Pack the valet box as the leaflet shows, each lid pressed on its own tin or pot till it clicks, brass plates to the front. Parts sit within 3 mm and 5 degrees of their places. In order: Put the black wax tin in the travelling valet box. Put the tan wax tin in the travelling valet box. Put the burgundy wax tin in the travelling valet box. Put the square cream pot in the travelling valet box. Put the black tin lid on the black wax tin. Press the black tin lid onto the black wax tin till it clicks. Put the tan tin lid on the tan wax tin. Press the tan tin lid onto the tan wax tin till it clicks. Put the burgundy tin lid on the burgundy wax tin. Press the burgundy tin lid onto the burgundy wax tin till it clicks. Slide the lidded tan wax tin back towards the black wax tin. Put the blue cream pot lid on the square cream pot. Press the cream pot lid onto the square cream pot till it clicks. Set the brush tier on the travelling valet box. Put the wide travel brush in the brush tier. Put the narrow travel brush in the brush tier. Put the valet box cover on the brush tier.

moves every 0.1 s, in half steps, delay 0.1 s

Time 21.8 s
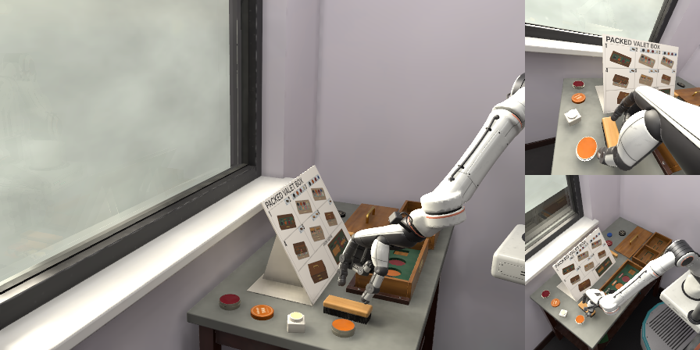C516 R554655537466593483451498587043t521522677i521611678m509562605r486557594l470556584e666542574

R476520462499496496500
R489526485
R497518497
hold
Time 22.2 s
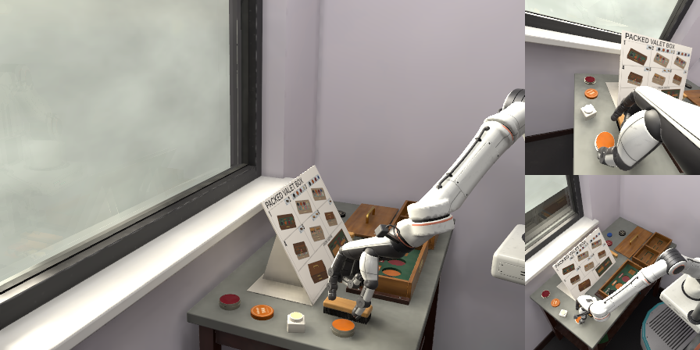C516 R548660528471594483449500586043t521522677i521611678m509562605r486557594l470556584e660551568

R501498502
hold
R501502502500498500500
R504520501
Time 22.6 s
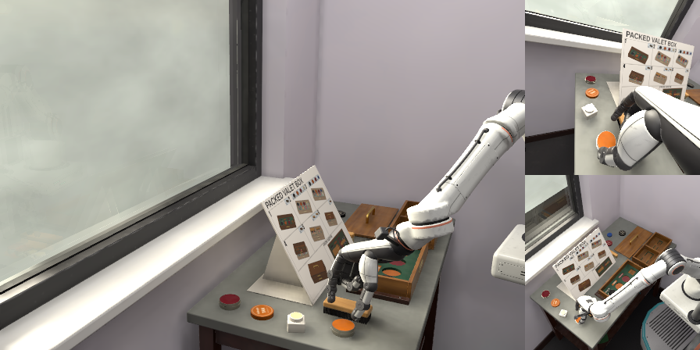C516 R548661528471594482449500586043t521522677i521611678m509562605r486557594l470556584e660551568

R506538501
R504540501
R502532500
R501528502
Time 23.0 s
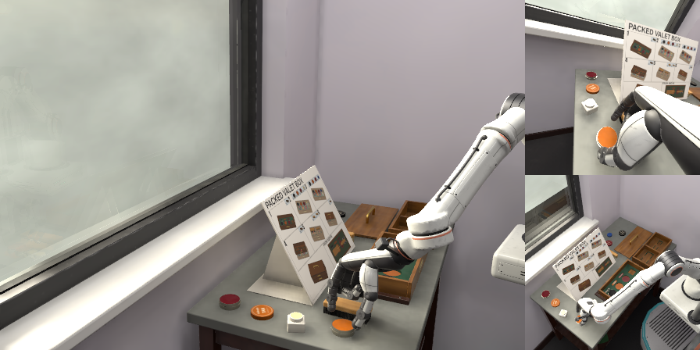C516 R548667528471594482448500586043t521522677i521611678m509562605r486557594l470556584e659553567

R501524502
R501514502
hold
hold
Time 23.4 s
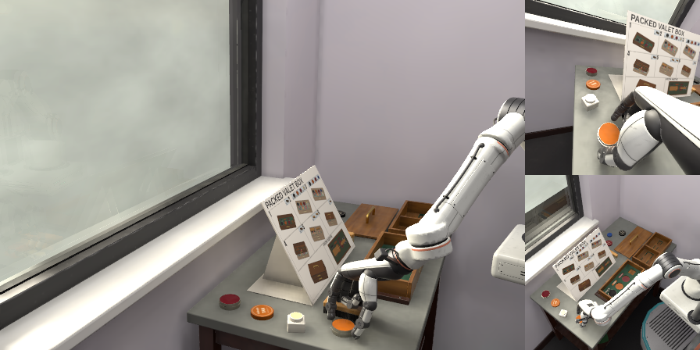C516 R548673528471594482448500586043t521522677i521611678m509562605r486557594l470556584e657555566

hold
R502498500
hold
R502498499
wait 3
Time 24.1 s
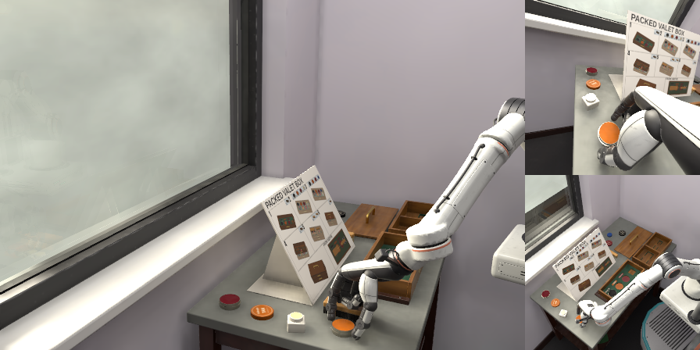C516 R549673528471594482448500586043t521522677i521611678m509562605r486557594l470556584e657555566

Rt500507500i500494500
hold
Rt500507500i500494500
Rt500505500i500494500
Rt500505500i500494500
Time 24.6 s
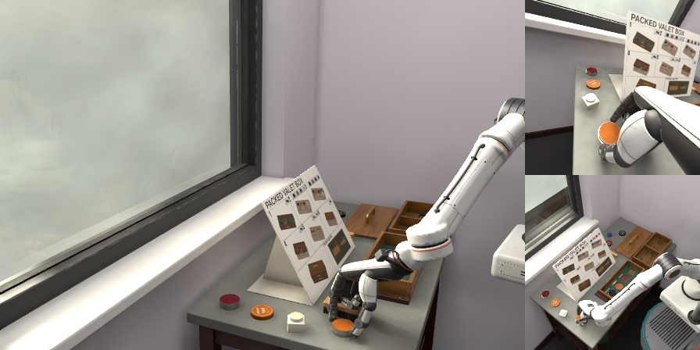C516 R549673528471594482448500586033t521529677i521605678m509562605r486557594l470556584e657555566

Rt500505500i500493500
Rt500503499i500496499
Rt501506498i501493498m500500498r500500498l500500499
Rt501510498i501490498m500499495r500500496l501500496
Rt501511498i501490498r500500496
Rm500500495r500500496l501501496
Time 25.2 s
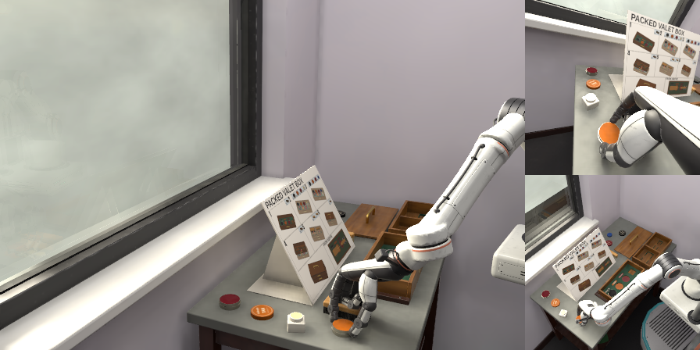C516 R549673528471594482448500586028t521531677i522601678m509561602r486557591l470556582e657555566

Rm500500495r500500496l501501496
Rr500501496
Rm500500496r500501496l500501497
Rm500500496r500501496l500501497
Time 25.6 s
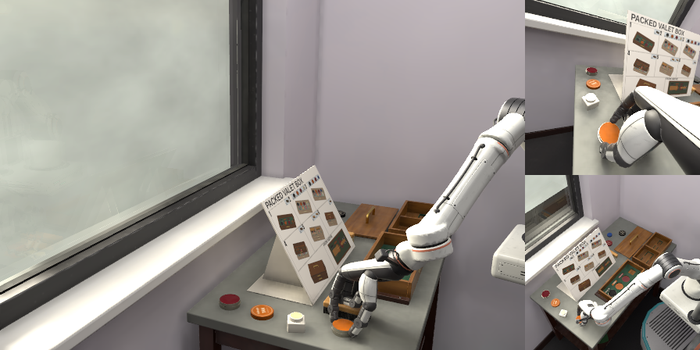C516 R549673528471594482448500586028t521531677i522601678m509561596r486557586l471557577e657555566

R503488503
R505470505m500501496r499501497l500501497
R509450514
R519436533500498498500m500502498r499502498
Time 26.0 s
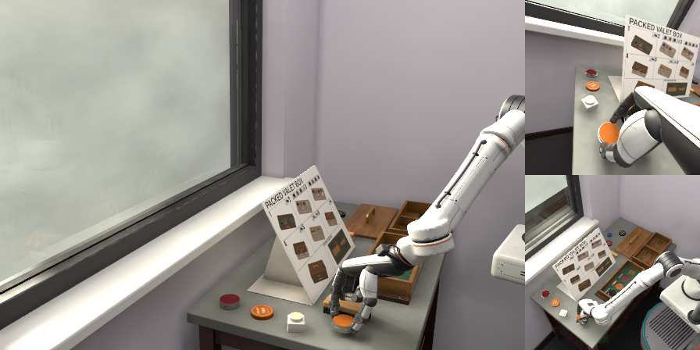C516 R549669528471594482448500586029t521531677i521601678m509562591r486558582l470558574e658554567

R530438556
R541452579m500502499r500502499l500501499
R551470590500502500500
R554474593500506500500
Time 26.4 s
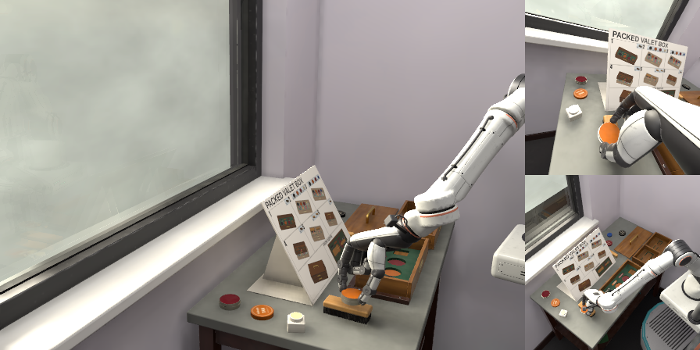C516 R556657542471594482448500585030t521531677i521601678m509564589r486560580l469559572e666542575

R556476593500510498500
R558476592500514498500
R561484590502516499500
R563492591502514499500
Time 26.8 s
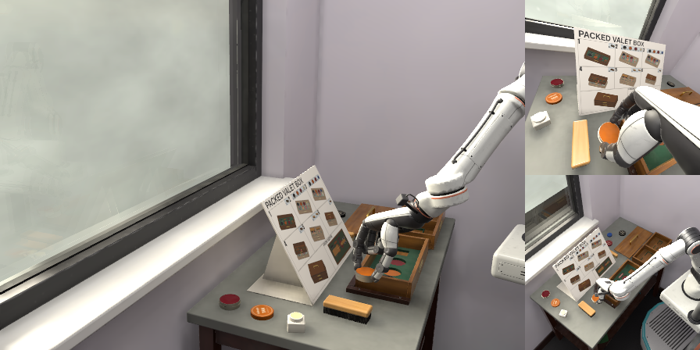C516 R569652561469594483454501589030t521531677i521601678m509564589r486560580l469560572e677531587

R562502593502510499500
R562506595502508499500
R560510592500508498500
R559516590500508498500
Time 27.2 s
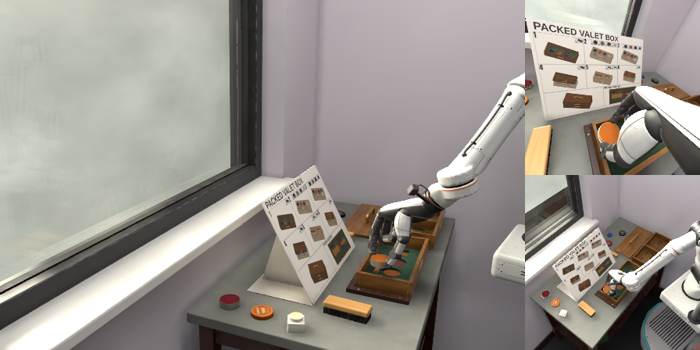C516 R582653581469594486460501592030t521531677i521601678m509564589r486560580l469560572e688525596

R554524583502506499500
R546534568502504500500
R533540551502504500500
R520540529
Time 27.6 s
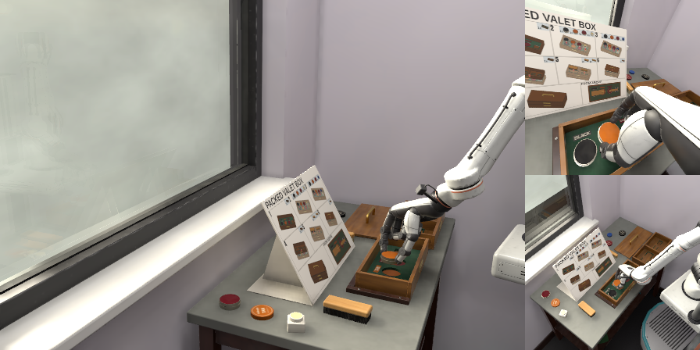C516 R593659597468594486463501593030t521531677i521601678m509564589r486560580l469560572e695523601

R509530512
R505514503
hold
R502498500500502498500
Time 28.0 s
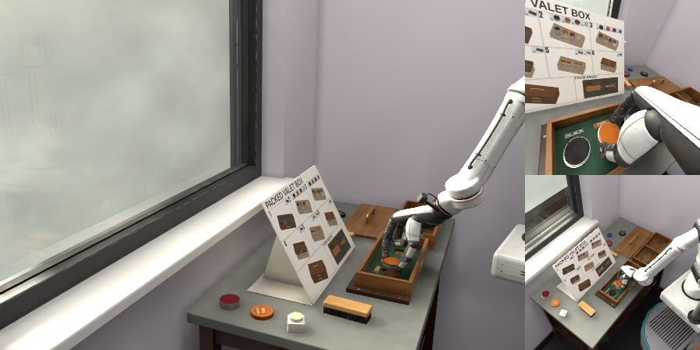C516 R595664600468594487464500593030t521531677i521601678m509564589r486560580l469560572e691523601

hold
hold
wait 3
R499498504
hold
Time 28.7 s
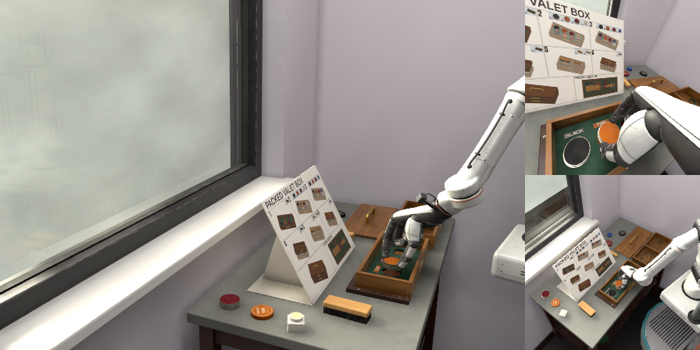C516 R595664600469594488465501594030t521531677i521601678m509564589r486560580l469560572e691524601

hold
R502498500500500502500
hold
R502500500
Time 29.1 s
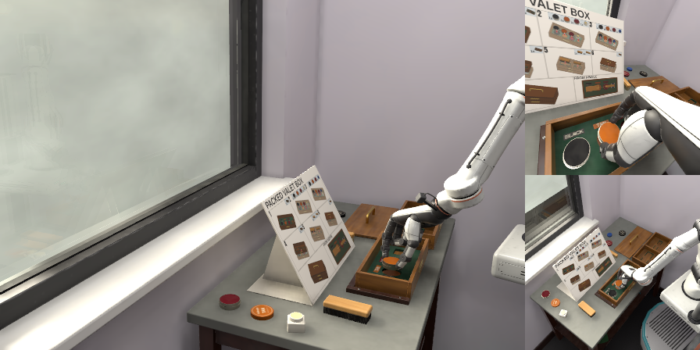C516 R594664600469594488465501594030t521531677i521601678m509564589r486560580l469560572e691523601

R502504500
R502508500498500501500
R501510502
R503510503
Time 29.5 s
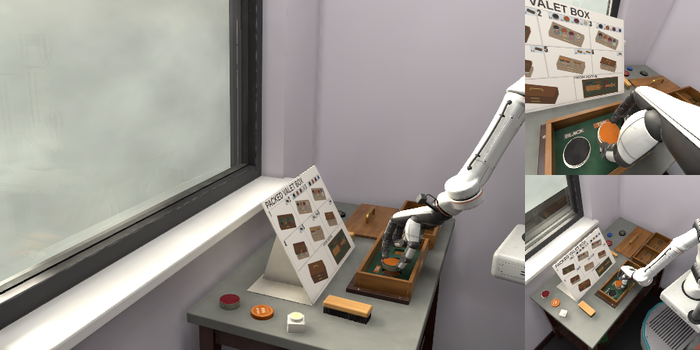C516 R594665600468594487465501594030t521531677i521601678m509564589r486560580l469560572e690524600

R501510502
R502510500
R502512500
R502512500
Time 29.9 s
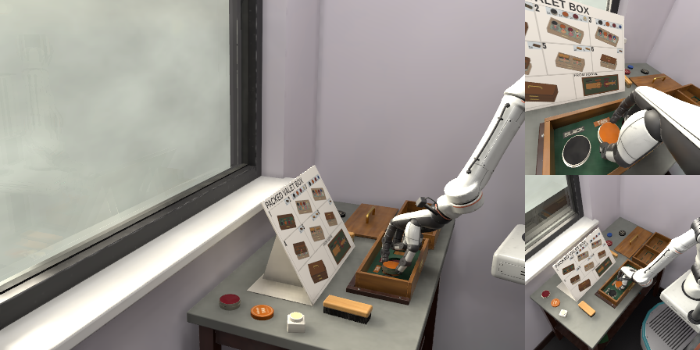C516 R594668600468594487465501594030t521531677i521601678m509564589r486560580l469560572e688524600

hold
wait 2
Rt500508499i501493499
Rt500503500i500498500
Rt500499500i500501500
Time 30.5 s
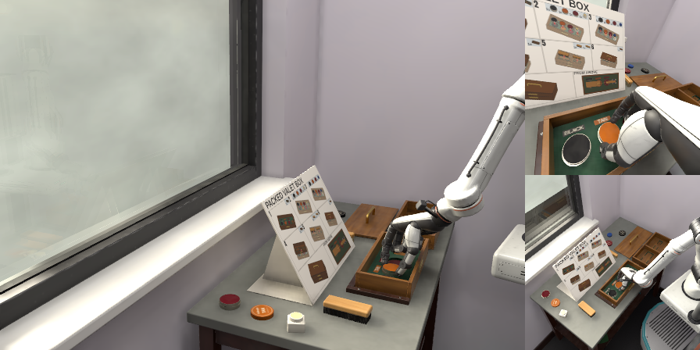C516 R595669600468594487465501594030t521531677i522601678m509564589r486560580l469560572e687525599

Rt500499500i500501500
Rt500498500i500502500
R501500502t500498500i500503500
Rt500497500i500504500
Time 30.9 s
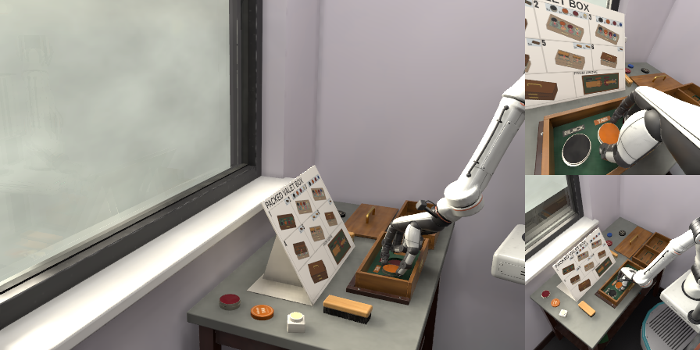C516 R595669600468594487465501594032t521530677i521602678m509564589r486560580l469560572e687525599

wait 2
Rt500498500
R502498500
R502488500
R501474502
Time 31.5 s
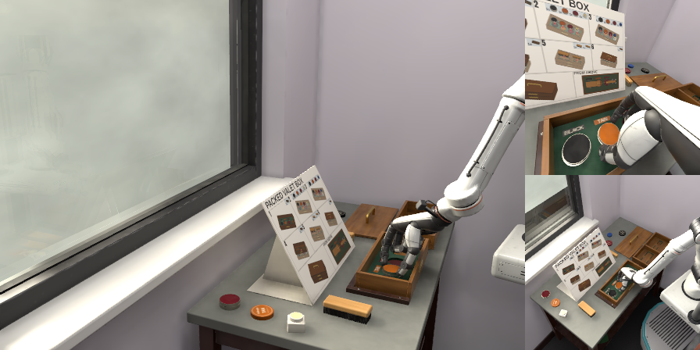C516 R595669600468594487465501594037t521526677i522606678m509564589r486560580l469560572e687525599

R501462502t500501500m500498507r501498505l499499502
R500456502m500499508l500497507
R500456500m500500508r501496507l500498505
R502460500m500500508r499499508l502498507
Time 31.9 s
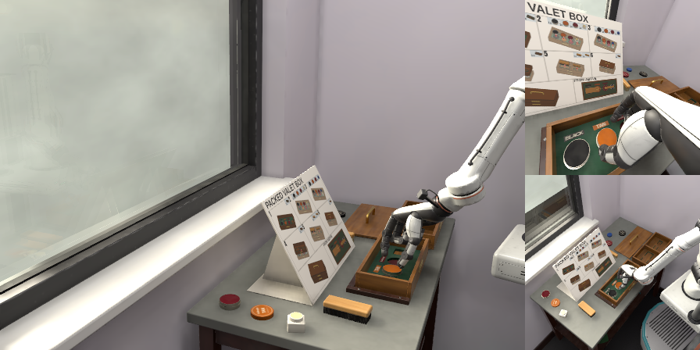C516 R594661600468594487465501594036t521527677i522606678m509563596r487558585l468557577e693523602

R502474500m500499507l501500504
Rm500499506r499501505
Rr500500503l500500502
hold
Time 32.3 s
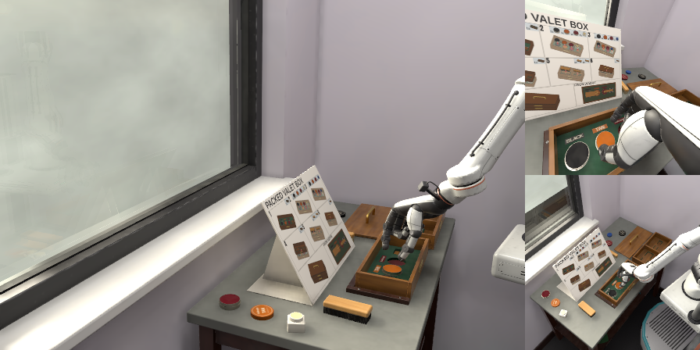C516 R595657600468594487465501594036t521527677i522606678m509562605r486557593l469557582e698522603

R501494502
R501472502l501499501
R501452502
R502450500l501499501
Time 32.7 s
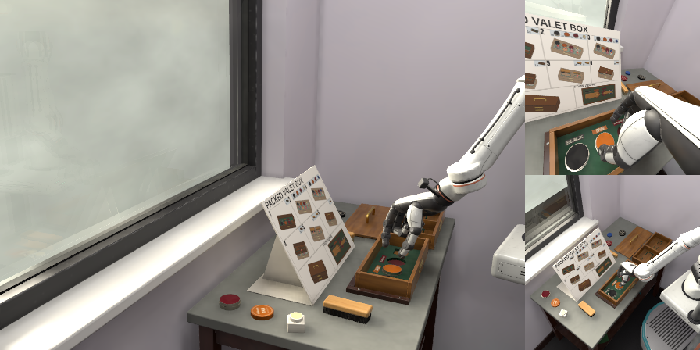C516 R595653600468594487465501594036t521527677i522606678m509562605r486557594l470556584e700521604

R502464500
R500482500l500500501
R500494502
hold
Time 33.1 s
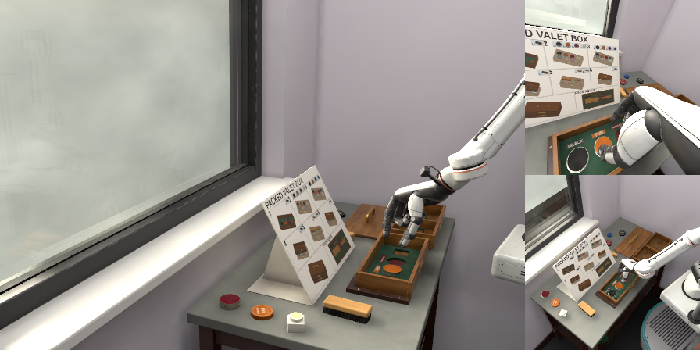C516 R595647600468594487465501594036t521527677i522606678m509562605r486557594l470555584e706521606

hold
B500501500
B499509500
B496523500
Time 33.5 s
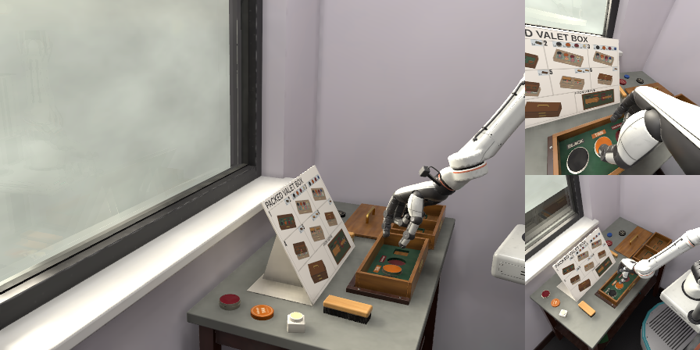C516 R594647600468594487465501594036t521527677i522606678m509562605r486557594l470556585e706521606

B493538500
B492549501
B491553501
B492551500
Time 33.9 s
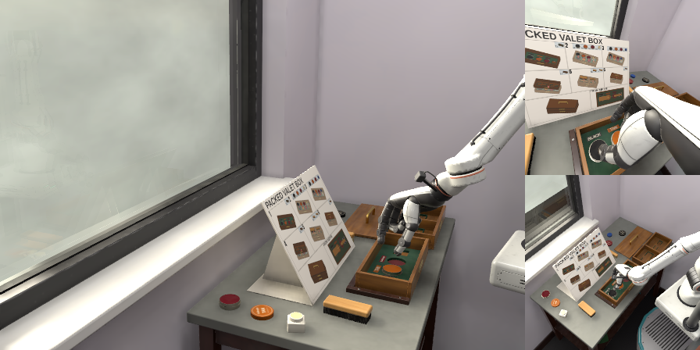C516 R586647584468594486464501593036t521527677i522606678m509562605r486557594l470556585e699521593

B493542500
B495528500
B498511500
hold
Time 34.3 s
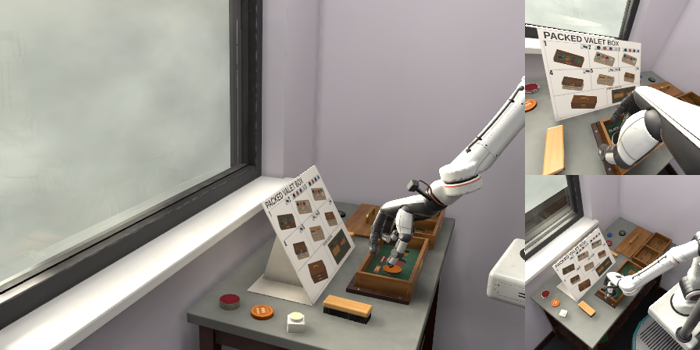C516 R579647570468594487465501594036t521527677i522606678m509562605r486557594l470556585e690521577

hold
hold
hold
hold
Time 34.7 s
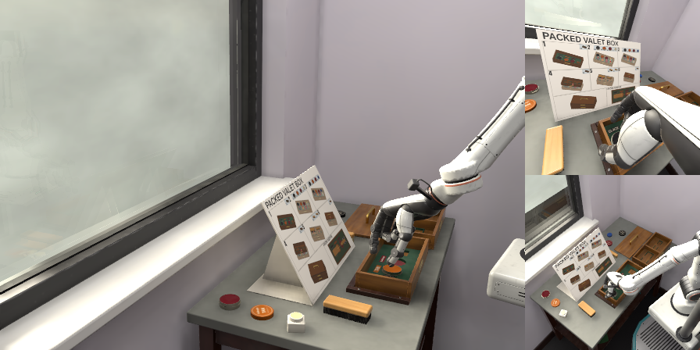C516 R579647570468594487465501594036t521527677i522606678m509562605r486557594l470556585e690521577

hold
hold
R494480492503492497500t500495500i500505500
R484464482508484494500
R472462471512476493500
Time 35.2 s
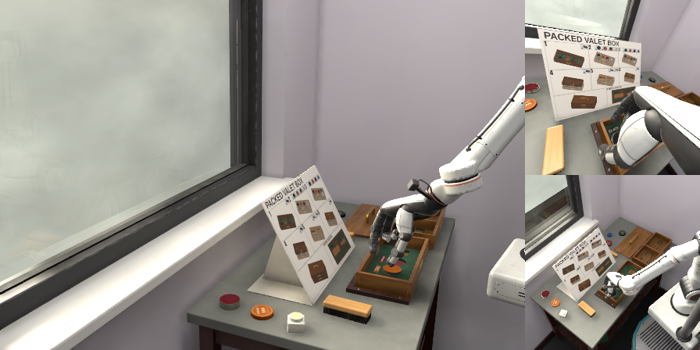C516 R579646570469594487463501593037t521526677i521607678m509562605r486557594l470556585e691521577

R467474466514468491500
R465482465516466492500
R465486465516468493500
R461488464518468494500
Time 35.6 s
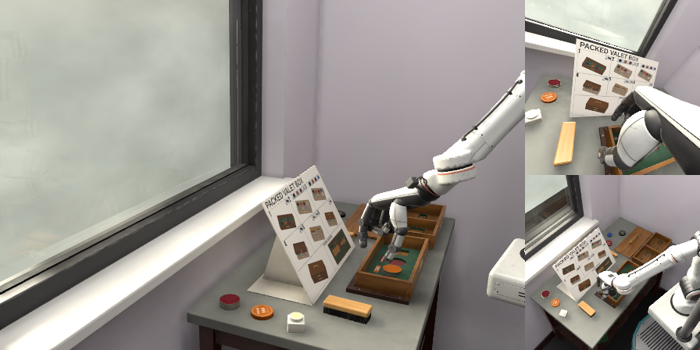C516 R572640563478597491443495582043t521522677i522611678m509562605r486557594l470556585e688521575

R459492466518468494500
R450494468516466493500
R441494470516468493500
R433496472518468492500
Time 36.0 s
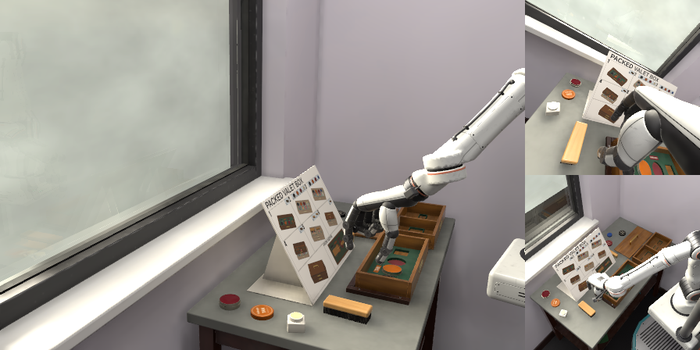C516 R563639555486599500425489565043t521522677i522611678m509562605r486557594l470556585e681522572

R428500473518468492500
R422504475518470492500
R413504475520470492500
R409506476522470493500
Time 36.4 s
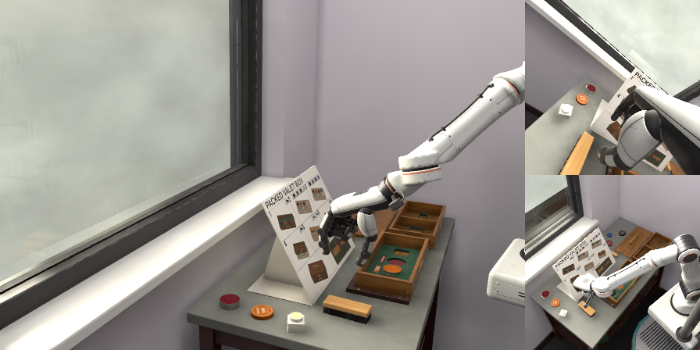C516 R547639550493599512411488543043t521522677i522611678m509562605r486557594l470556585e667527567

R404508479522472493500
R405510484522472495500
R406512488521470497500
R409514495519468496500
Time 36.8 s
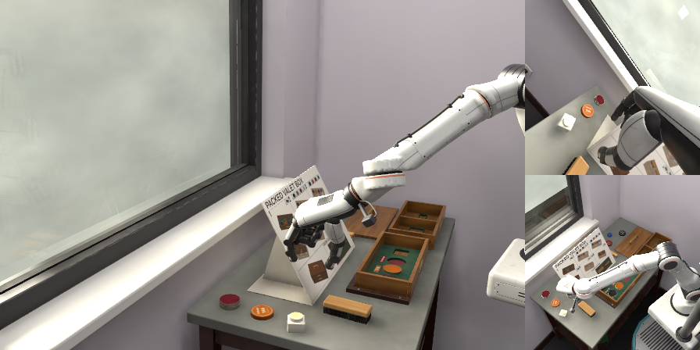C516 R527641546497596527403491521043t521522677i522611678m509562605r486557594l470556585e650536561

R412516498519468498500
R415516505518468500500
R420516510518468502500
R426518517516466504500
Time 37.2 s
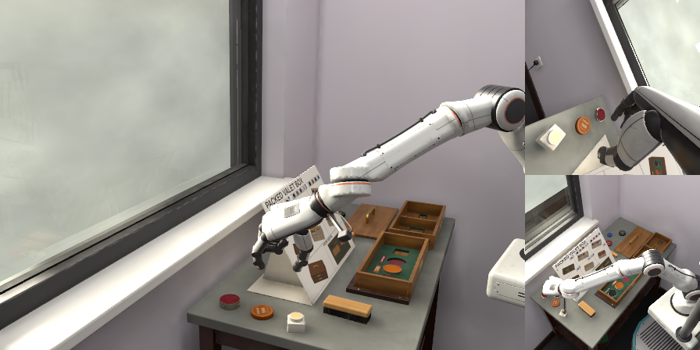C516 R507645546494591541400495496043t521522677i522611678m509562605r486557594l470556585e637549558

R429520522514464503500
R432524529512464503500
R435526530512464503500
R442532529511466505500
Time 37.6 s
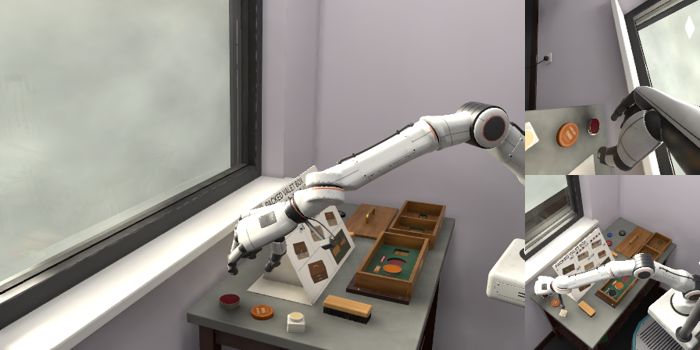C516 R491650551483586548405498470043t521522677i522611678m509562605r486557594l470556585e627559560

R448536527509470504500
R465538518505480503500
R479532511501488504500
R493518504
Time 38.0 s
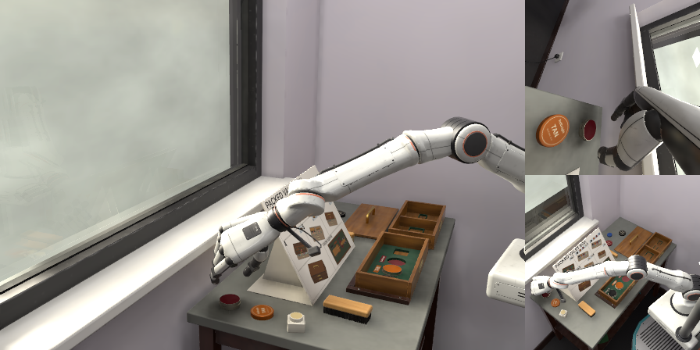C516 R480658556473582550413501451043t521522677i522611678m509562605r486557594l470556585e621568564

R499506504
hold
hold
hold
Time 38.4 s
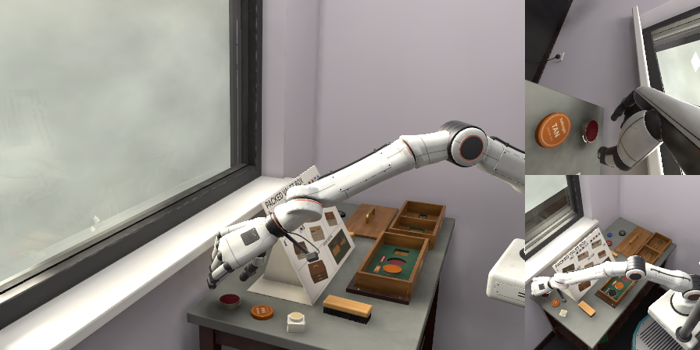C516 R478661556471582549414500449043t521522677i522611678m509562605r486557594l470556585e620570564

hold
R504494501
hold
hold
hold
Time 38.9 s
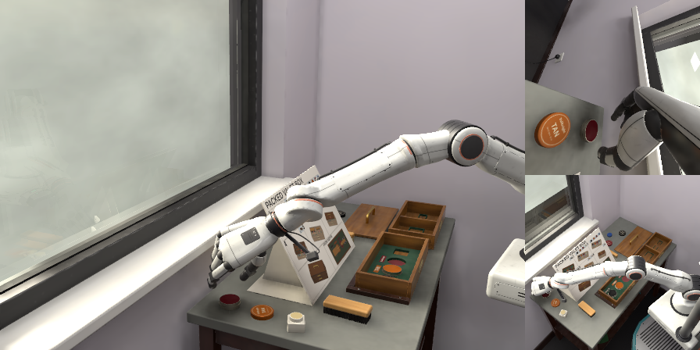C516 R478661557470582549414500449043t521522677i522611678m509562605r486557594l470556585e620569565

R505520497
R507540496
R507546496
R505536497
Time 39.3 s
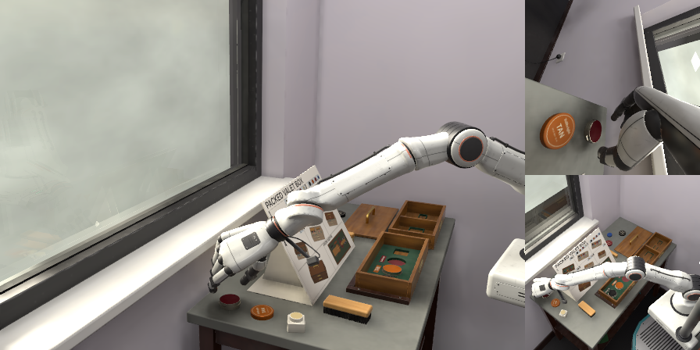C516 R479665556471582549414500449043t521522677i522611678m509562605r486557594l470556585e619571564

R504530499
R502526500
R502514500
hold
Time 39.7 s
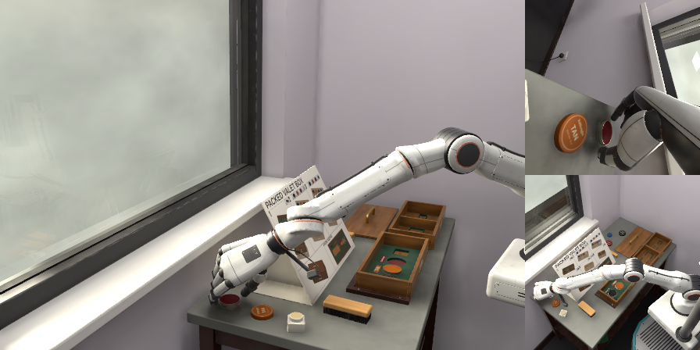C516 R479673556471582549414500449043t521522677i522611678m509562605r486557594l470556585e618574564

R504496499500500500500
hold
R502498500
hold
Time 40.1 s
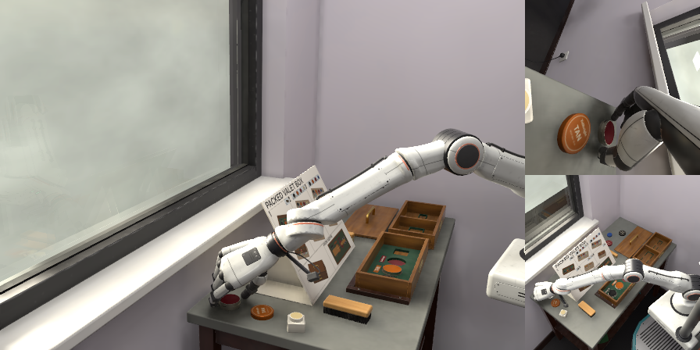C516 R479674556471582549414500449043t521522677i522611678m509562605r486557594l470556585e618575564

hold
Rt500505500i500497500
Rt500507500i500495500
hold
Rt500505500i500495500
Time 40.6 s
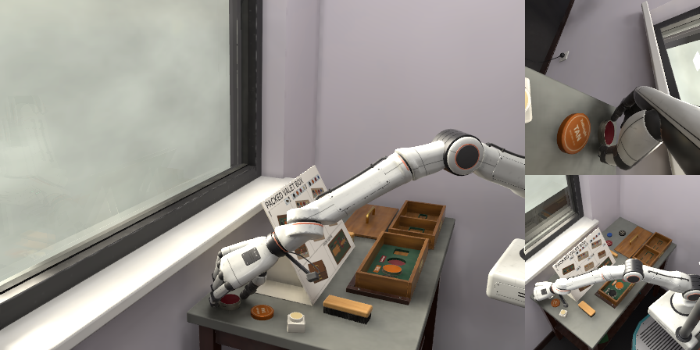C516 R479674556471582549414500449037t521526677i522608678m509562605r486557594l470556585e618575564

Rt500504500i500495500
Rt500504500i500495500
Rt500504500i500495500
Rt500502499i500498499
Rt501506499i501494499m500500497r500500497l500500497
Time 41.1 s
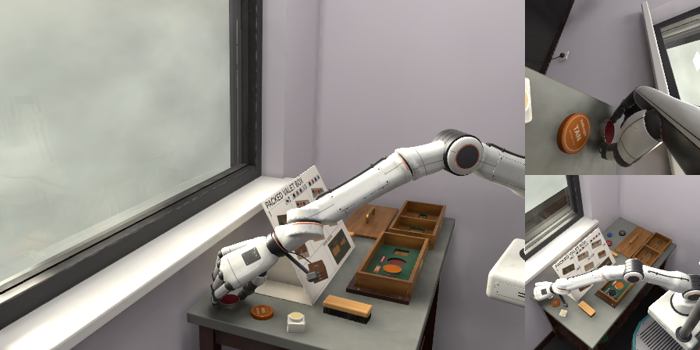C516 R479673556471582549414500449030t521531677i521603678m509562605r486557594l470556585e618575564

Rt501510498i501491498m500499495r500500496l501500496
Rr500500496l501501496
Ri501491498m500500495r500500496l501501496
Ri501491499m500500495r500500496l501501496
Rr500500496
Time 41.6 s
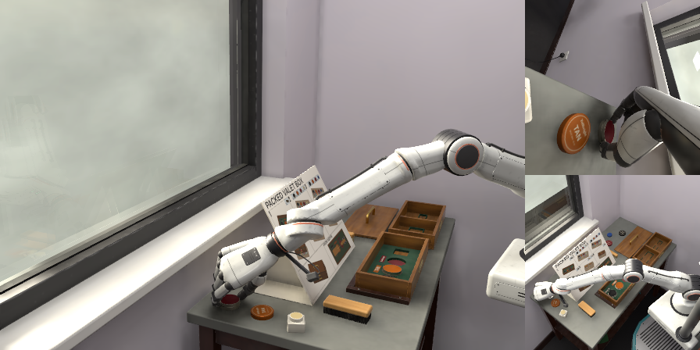C516 R479674556471582549414500449028t521532676i522602678m509561600r486557589l470556580e618575564

Rm500500496r500501496l500501497
R504492501m500500496r499501496l500501497
R504472501
R502448500m500501496r499501497l500501497
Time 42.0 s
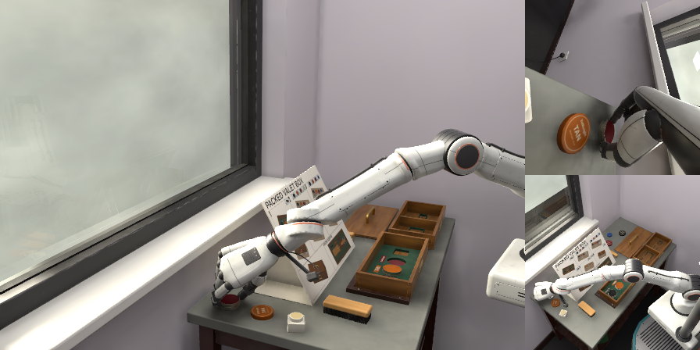C516 R479673556471582549414500449028t521532676i522602678m509562594r486558584l470558575e618575564

R504424501
R504408501
R504400501m500502499r500502498l500501499
R504398501
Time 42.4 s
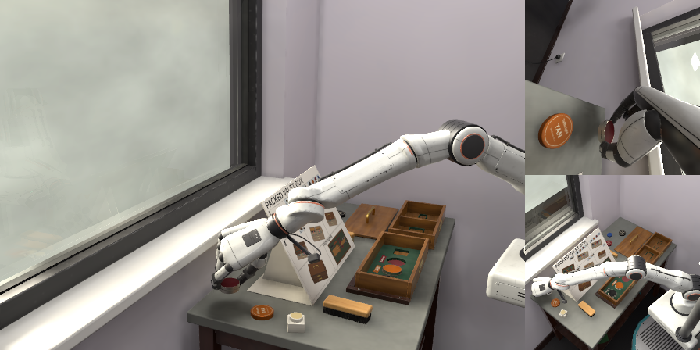C516 R479659556470582549414500449028t521532676i522602678m509563590r486558581l469559573e621568564

R504400501
R504400501
R504400501
R504400501
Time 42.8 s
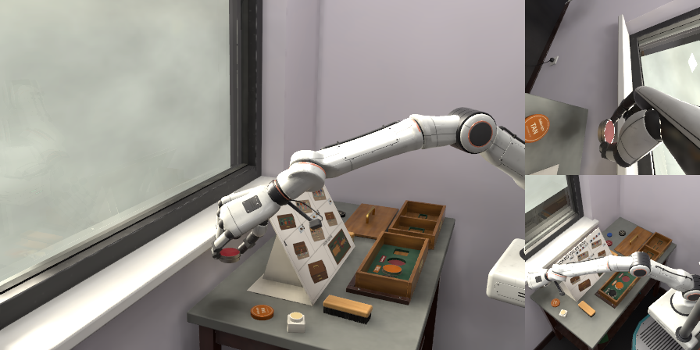C516 R479638556470582549414500449029t521532676i522602678m509564589r486560580l469560572e625561565

R504408501
R504422501
R504442501
R504456501
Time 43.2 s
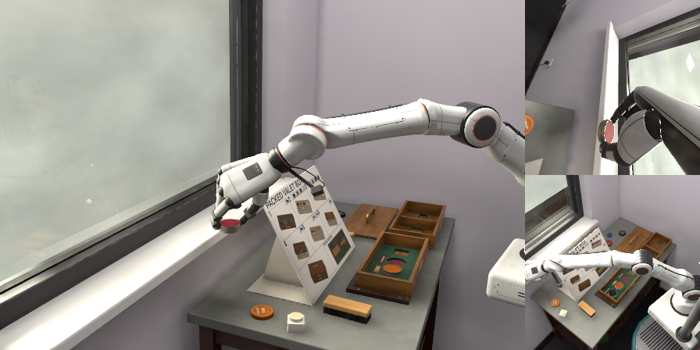C516 R479619556471582549414500449029t521532676i522602678m509564589r486560580l469560572e627558565

R502476500502500500500
R502490500
hold
hold
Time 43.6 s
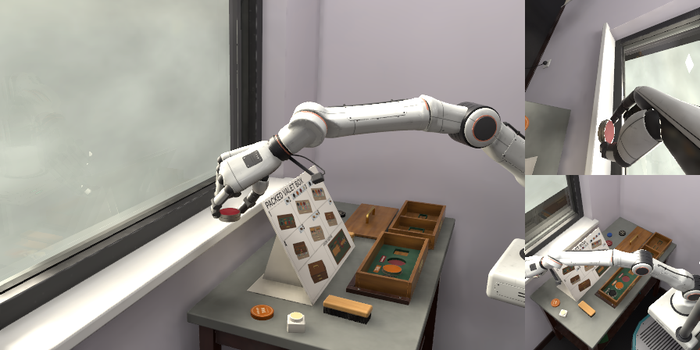C516 R479613556471582549414500449029t521532676i522602678m509564589r486560580l469560572e626558565

hold
R504504501e498512500
R504520501e498526500
R504536501e498540500
R502546500e498546500
